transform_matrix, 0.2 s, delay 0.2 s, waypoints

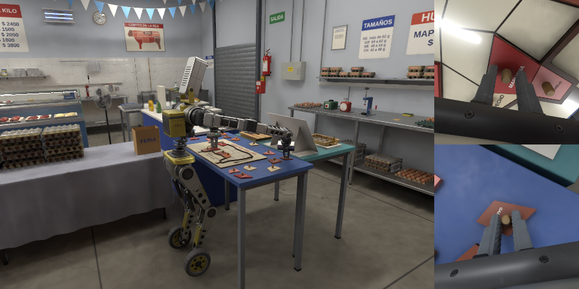R 604 -386 26, 35 29 -89, 64 -77 0, 16. L 280 75 35, 0 0 -100, -98 -21 0, 27. Base. Camera -660 -1717 629, 46 85 -27, 88 -48 -2
right matrix: 0.687 0.638 0.348 0.604 0.568 -0.770 0.289 -0.386 0.453 -0.001 -0.892 0.026; gripper: 0.016
left matrix: 0.210 -0.978 0.001 0.280 -0.978 -0.210 -0.001 0.075 0.002 -0.001 -1.000 0.035; gripper: 0.027
base: 0.000 0.000 0.000

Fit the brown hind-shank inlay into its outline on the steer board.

right matrix: 0.688 0.637 0.348 0.604 0.568 -0.771 0.289 -0.387 0.452 -0.001 -0.892 0.026; gripper: 0.000
left matrix: 0.211 -0.977 0.002 0.280 -0.977 -0.211 0.003 0.075 -0.002 -0.002 -1.000 0.035; gripper: 0.038
